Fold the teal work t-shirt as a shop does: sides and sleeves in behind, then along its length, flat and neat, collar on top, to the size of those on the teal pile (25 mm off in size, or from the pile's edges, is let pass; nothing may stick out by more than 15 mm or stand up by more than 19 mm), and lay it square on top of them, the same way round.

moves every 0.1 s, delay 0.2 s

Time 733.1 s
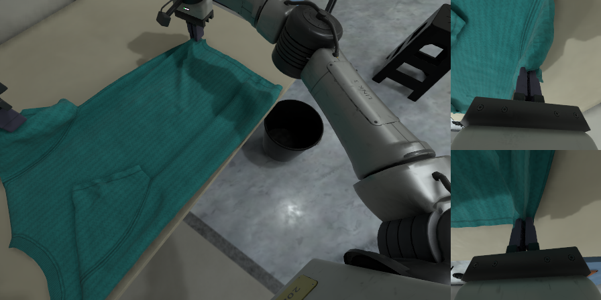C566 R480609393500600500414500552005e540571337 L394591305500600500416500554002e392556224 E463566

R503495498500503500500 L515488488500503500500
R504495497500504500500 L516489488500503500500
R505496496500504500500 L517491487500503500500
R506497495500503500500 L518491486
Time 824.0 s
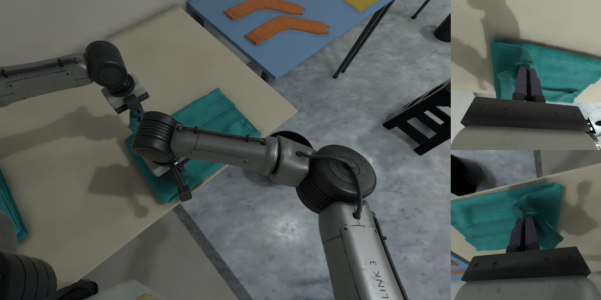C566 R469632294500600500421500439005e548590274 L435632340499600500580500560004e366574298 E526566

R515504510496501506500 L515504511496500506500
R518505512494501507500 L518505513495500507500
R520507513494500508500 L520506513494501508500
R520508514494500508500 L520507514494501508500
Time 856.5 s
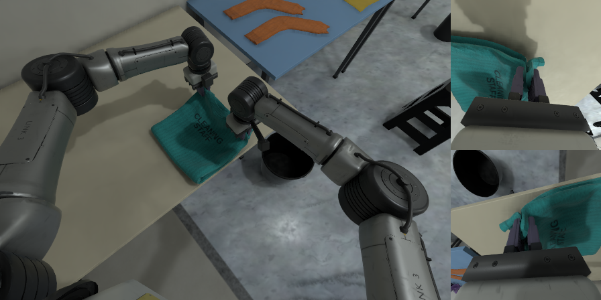C566 R515645328500600500420500441010e570594268 L482646371499600500580501559012e416586325 E526566

R492477495500499500500e501486503 L492476495e488486499
R493475495499498500500 L492475495500499500500
R493475496 L491475496500498500500
R494475497500498501500 L491475495500498500500
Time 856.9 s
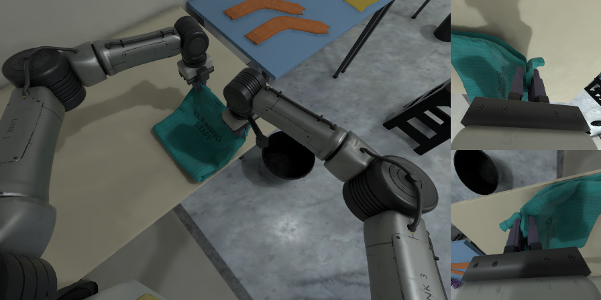C566 R512637326500600500421501439010e570590269 L479637369500600500580500561012e412582324 E526566

R494475498500498501500 L491475495500498500500
R495475498500498500500 L491474495500498500500
R494474498500497499500 L489474494499497500500
R494475498500497500500 L489474494499497500500
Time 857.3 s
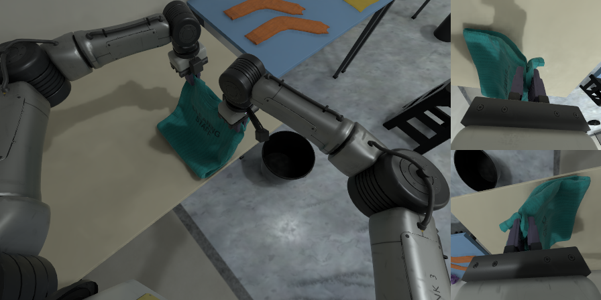C566 R509626325500600500422499437010e570585270 L475626367500600501578500563012e407577323 E526566

R494475498500497500500 L489475495500497500500
R495475499500497500500 L491475496500497500500
R496474500500497500500 L491475497500497500500
R496475501500497500500e496483503 L494475497500497501500e495487498
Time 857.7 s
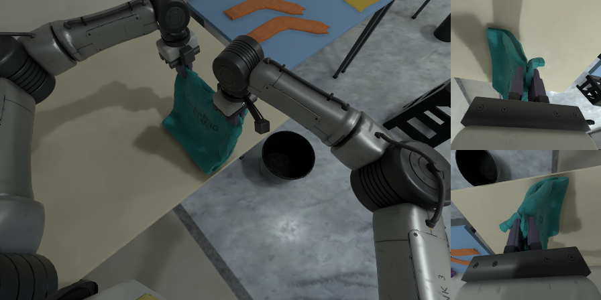C566 R507616324500600500425500434010e569580272 L471616365500600501575500566012e401573322 E526566

R498476502500497500500e496482503 L496475499500497501500e497486500
R501476504500496500500 L499475501500496500500
R504476506500495500500 L500476502500495500500
R507476508500495500500 L502477502500495500500
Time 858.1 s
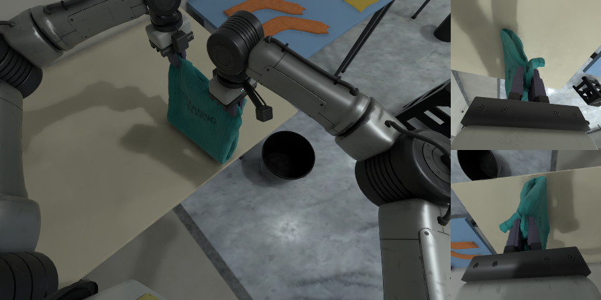C566 R506606325500600500428500431010e568573273 L468605364499600501572500569012e399568321 E526566

R510476510500495500500 L502477503500495500500
R511479511500495500500 L504479504500495500500
R510482511500496500500e500482499 L504482504500496500500
R508487509500497500500e500481499 L503487503500497500500
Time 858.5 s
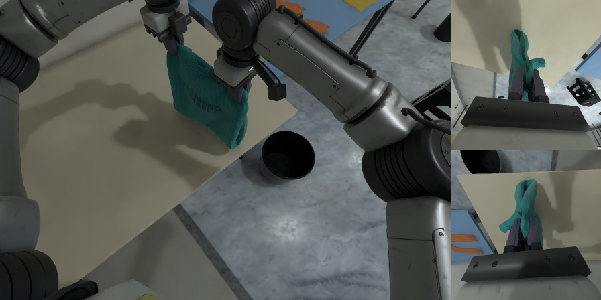C566 R509596328500600500433500426010e567567273 L469596365500600501567500574012e400565322 E526566

R507490506e499484500 L502490502500498500500
R504496503500499500500e501493499 L502495501
hold
L500500500500499500500
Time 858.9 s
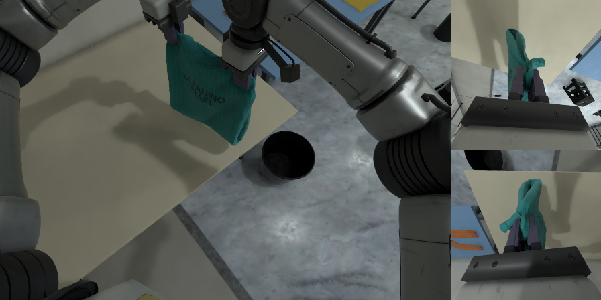C566 R512590331500600500436500423010e567560273 L470590366500600501564500577012e403562323 E526566

R500500500
hold
hold
hold
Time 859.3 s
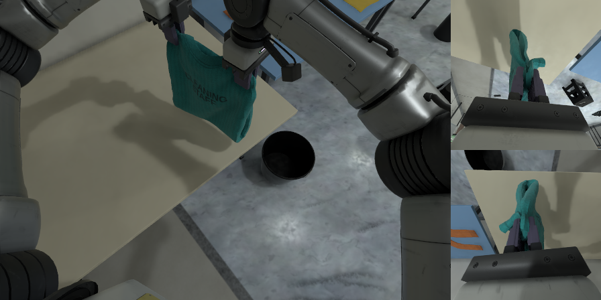C566 R512590331500600500436500423010e567560273 L470590366500600501564500577012e403562323 E526566

hold
hold
hold
hold
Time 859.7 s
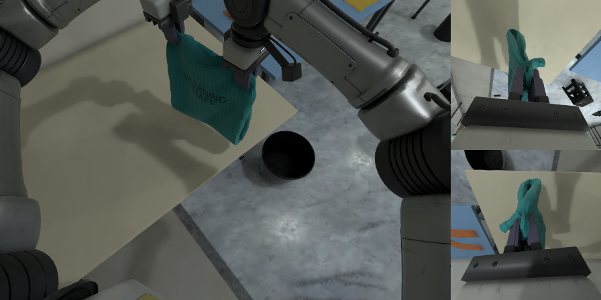C566 R512590331500600500436500423010e567560273 L470591366500600501564500577012e403562323 E526566

hold
hold
hold
hold
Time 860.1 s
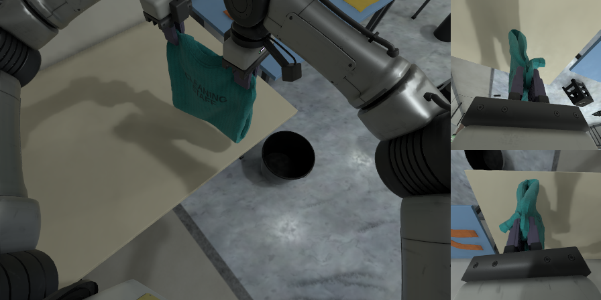C566 R512590331500600500436500423010e567560273 L470591366500600501564500577012e403562323 E526566

hold
hold
hold
hold
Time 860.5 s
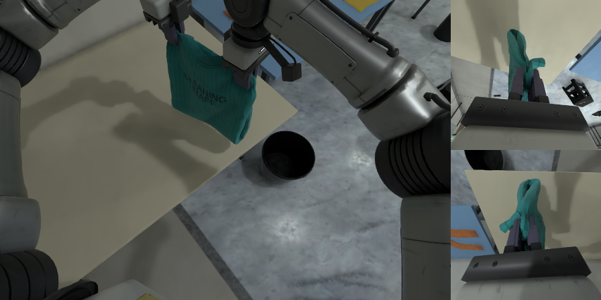C566 R512590331500600500436500423010e567560273 L470591366500600501564500577012e403562323 E526566

hold
hold
hold
hold
hold
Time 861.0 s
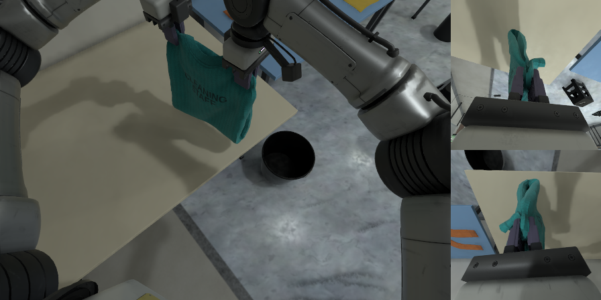C566 R512590331500600500436500423010e567560273 L470591366500600501564500577012e403562323 E526566

B500500501
B500500505
B500500512
B500500520
B500500528
B500500535
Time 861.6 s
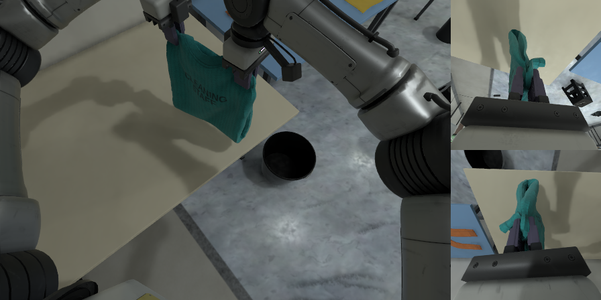C566 R512590331500600500436500423010e567560273 L470591366500600501564500577012e403562323 E526566

B500500542
B500500550
B500500556
B500500562
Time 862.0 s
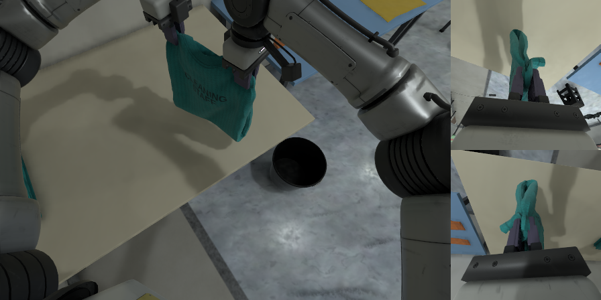C566 R512590331500600500436500423010e567560273 L470591366500600501564500577012e403562323 E526566

B500500567
B500500572
B500500576
B500500581
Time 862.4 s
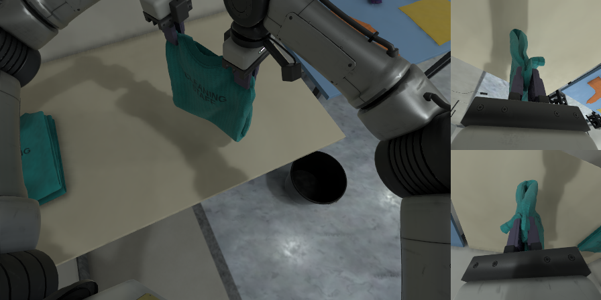C566 R512590331500600500436500423010e567560273 L470591366500600501564500577012e403562323 E526566

B500500583
B500500585
B500500587
B500500588
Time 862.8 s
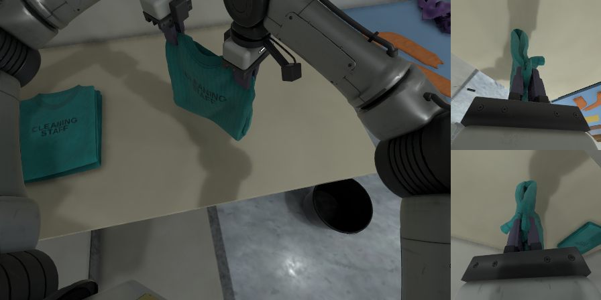C566 R512590331500600500436500423010e567560273 L470590366500600501564500577012e403562323 E526566

L500500500499500500490 B500500588
B500500587
B500500586
B500500584
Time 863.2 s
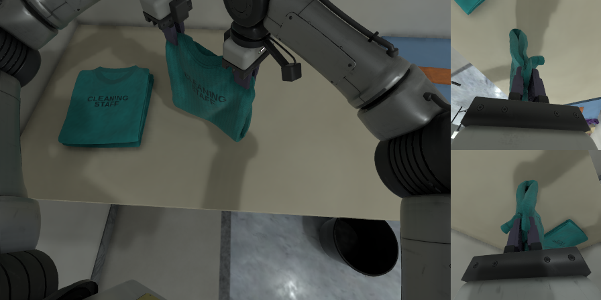C566 R512590331500600500436500423010e567560273 L470590366500600500564500577012e403562323 E526566

B500500582
B500500578
B500500574
B500500569
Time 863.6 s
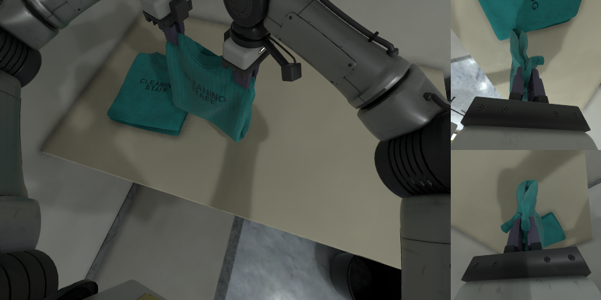C566 R512590331500600500436500423010e567560273 L470591366500600500564500577011e403562323 E526566

B500500564
B500500558
B500500552
B500500545
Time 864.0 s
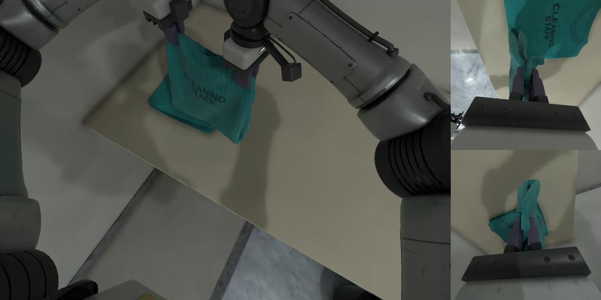C566 R512590331500600500436500423010e567559273 L470591366500600500564500577011e403562323 E526566

B500500539
B500501531
B500501523
B500500515
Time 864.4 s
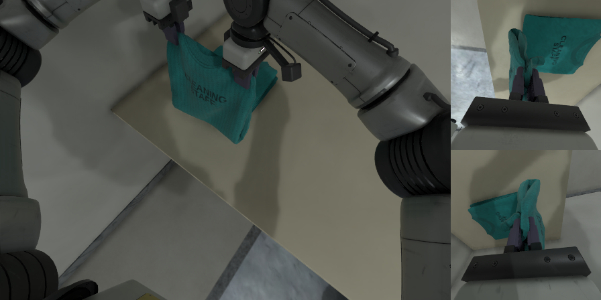C566 R512590331500600500436500423010e567560273 L470591366500600500564500577011e403562323 E526566

B500499508
hold
hold
hold
